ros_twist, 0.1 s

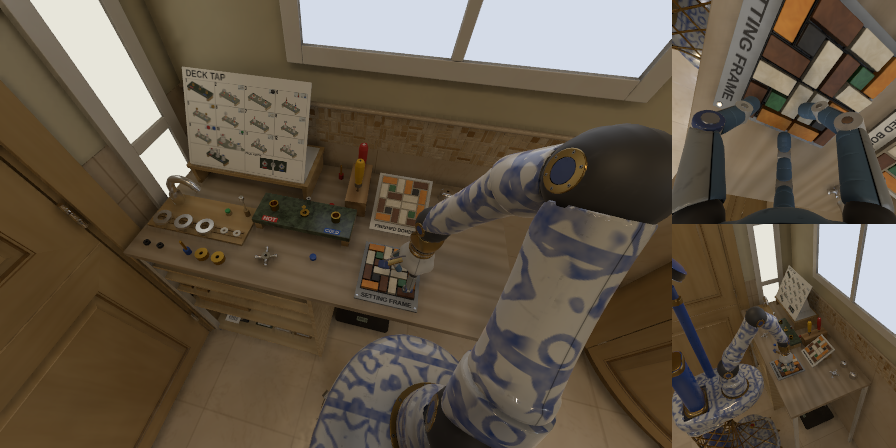R 409 67 45, 5 2 -100, 100 1 5, 47, tips 0 -40 150, 23 14 147, -23 14 147. Base. Camera 12 170 752, 58 15 -80, 25 -97 0

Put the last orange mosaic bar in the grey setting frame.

twist: {linear: {x: 0.112, y: 0.128, z: 0.011}, angular: {x: -0.39, y: 0.30, z: 0.00}}
gripper: {position: 0.038}
thumb: {thumb_x: 0.000, thumb_y: 0.017, thumb_z: -0.005}
index: {index_x: 0.000, index_y: 0.000, index_z: 0.000}
middle: {middle_x: 0.000, middle_y: 0.000, middle_z: 0.000}
cmd_vel: {linear: {x: 0.000, y: 0.000}, angular: {z: 0.00}}
